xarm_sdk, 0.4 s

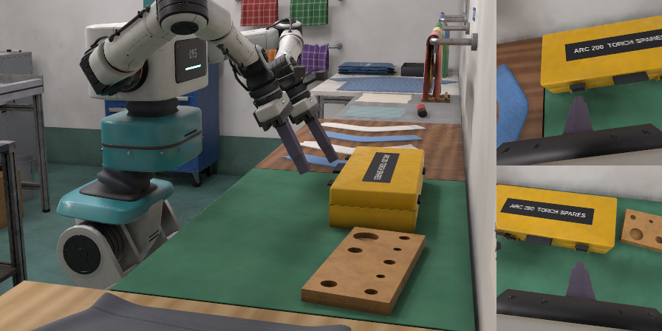R 440 -97 906, 43 10 -90, 5 -99 -9, 0. L 460 168 873, 51 0 -86, 0 -100 0, 0. Base. Camera 744 -1543 1265, -28 93 -23, 96 28 -1
right.set_servo_cartesian([440.4, -97.5, 906.4, -174.3, -25.7, 0.4])
right.set_gripper_position(0)
left.set_servo_cartesian([459.8, 168.1, 873.1, -179.9, -30.7, 0.2])
left.set_gripper_position(0)
base.move(0.0, 0.0, 0.0)

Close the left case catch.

right.set_servo_cartesian([440.3, -97.6, 906.4, -174.3, -25.7, 0.4])
right.set_gripper_position(23)
left.set_servo_cartesian([450.9, 167.8, 877.1, -179.8, -30.6, 0.1])
left.set_gripper_position(18)
base.move(-0.1, 0.0, 0.0)
